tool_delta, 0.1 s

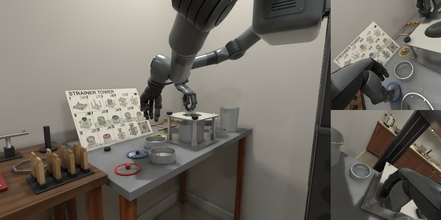R 134 151 1069, 1 100 1, 59 0 -81, 24, tips 16 27 123, 25 67 125, 6 67 124, -13 40 66. L -52 147 766, 0 100 -3, 53 -2 -85, 38, tips 17 -19 124, 26 -74 124, 6 -74 124, -13 -40 66. Base. Camera 312, 0 15 99, 100 0 0

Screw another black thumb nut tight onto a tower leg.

R500499501500499550484t502512497i500496499m500493498r500500497 L500500500t500500500i500500500m500500500r500500500 B500500500
